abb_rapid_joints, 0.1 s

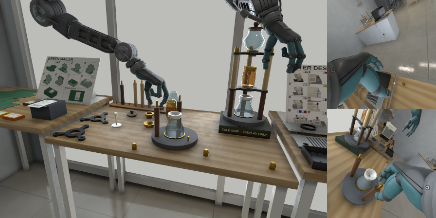R joints -35 11 -43 102 -22 -29 7, 152 43 917, 5 4 -100, 71 70 6, 34, tips 15 22 125, 24 71 125, 6 71 126, -10 40 66. L joints -5 59 -25 115 23 -51 46, 449 327 1073, 0 -1 -100, -100 1 0, 69, tips 15 -5 125, 24 -89 126, 6 -89 125, -10 -40 66. Torso joints 659. Base. Camera 859 -290 1146, -84 44 -32, 46 89 1
T_ROB_R: MoveAbsJ [-35.1,11.3,-43.1,102.1,-22.1,-29.4,6.7], vmax, fine, tool0;
T_ROB_R: g_MoveTo 33.9;
T_ROB_R: Set_thumb [15.2,22.3,124.6];
T_ROB_R: Set_index [24.1,71.1,125.3];
T_ROB_R: Set_middle [6.4,71.3,125.6];
T_ROB_R: Set_ring [-9.8,40.1,65.9];
T_ROB_L: MoveAbsJ [-5.4,58.8,-24.6,115.2,22.8,-50.6,45.7], vmax, fine, tool0;
T_ROB_L: g_MoveTo 69.4;
T_ROB_L: Set_thumb [15.0,-4.7,124.6];
T_ROB_L: Set_index [24.1,-89.3,125.7];
T_ROB_L: Set_middle [6.3,-88.9,125.3];
T_ROB_L: Set_ring [-9.9,-40.3,66.0];
Set_torso [659.5];
Set_base [0.0,0.0,0.0];

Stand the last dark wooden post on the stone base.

T_ROB_R: MoveAbsJ [-35.6,13.0,-44.2,106.3,-20.9,-32.2,5.6], vmax, fine, tool0;
T_ROB_R: g_MoveTo 34.0;
T_ROB_R: Set_thumb [15.3,22.4,124.6];
T_ROB_R: Set_index [24.0,72.0,125.3];
T_ROB_R: Set_middle [6.4,71.4,125.6];
T_ROB_R: Set_ring [-9.9,40.1,66.0];
T_ROB_L: MoveAbsJ [-5.4,58.8,-24.7,115.2,22.7,-50.6,45.8], vmax, fine, tool0;
T_ROB_L: g_MoveTo 69.3;
T_ROB_L: Set_thumb [15.1,-4.8,124.6];
T_ROB_L: Set_index [24.0,-89.7,125.6];
T_ROB_L: Set_middle [6.3,-89.4,125.3];
T_ROB_L: Set_ring [-9.9,-40.3,66.1];
Set_base [0.1,0.1,0.0];
